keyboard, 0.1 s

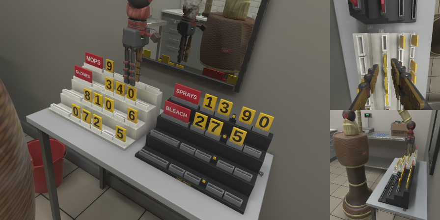R -75 318 787, 0 100 1, -51 1 -86, 30. Base. Camera 1272, 7 49 87, 99 -13 0

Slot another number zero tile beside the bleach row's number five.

> f6
